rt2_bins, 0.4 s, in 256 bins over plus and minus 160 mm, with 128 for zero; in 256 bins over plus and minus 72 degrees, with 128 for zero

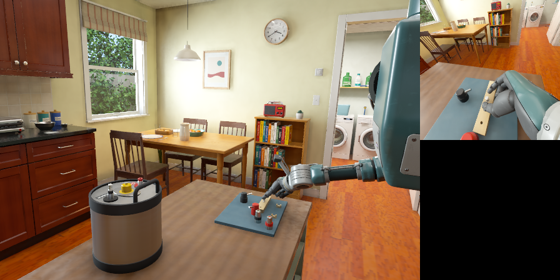R 422 -513 883, 68 2 -73, 2 -100 0, 12, tips 15 28 125, 15 66 126, 6 44 74, -10 41 66, -22 40 59. Base. Camera 147 521 1310, 46 -87 -19, -88 -47 2

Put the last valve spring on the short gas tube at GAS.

0 130 125 122 128 128 128 225 128 130 128 128 126 128 128 128 128 128 128 128 128 128 128 128 128 128
